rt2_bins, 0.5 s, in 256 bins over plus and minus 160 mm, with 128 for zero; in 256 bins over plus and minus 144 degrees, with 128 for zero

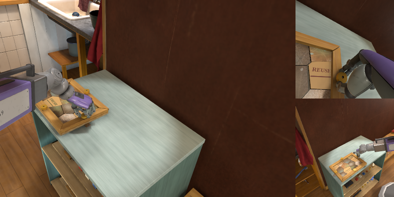R 473 409 50, -1 1 -100, 96 -28 -1, 21, tips 16 28 122, 24 63 123, 6 64 123, -8 29 65, -17 31 57. Base. Camera 274 -362 719, 46 67 -58, 86 -50 10

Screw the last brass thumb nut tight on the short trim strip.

0 127 127 128 128 128 71 240 128 128 128 128 128 128 128 128 128 128 128 128 128 128 128 128 128 128
